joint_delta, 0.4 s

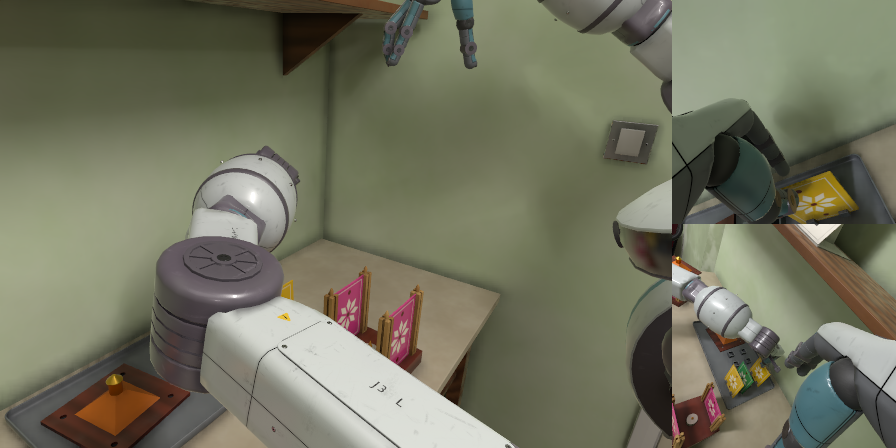R joints 28 123 43 85 134 -85 -12, 598 -417 1398, 0 0 -100, 82 57 0, 119, tips 21 -14 152, 30 130 154, 6 130 155. L joints 134 -2 -94 59 62 -78 74, 938 -214 966, 5 1 -100, -99 -14 -5, 8, tips 21 -38 153, 23 -77 155, 8 -54 92. Torso joints 295. Base. Camera 283 417 1411, 48 -80 -37, -85 -53 4

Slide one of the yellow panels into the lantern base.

R501500500500500500500500t500500500i500500500 L482502496506485508511492t500496500i501508500m500500500 B500500500
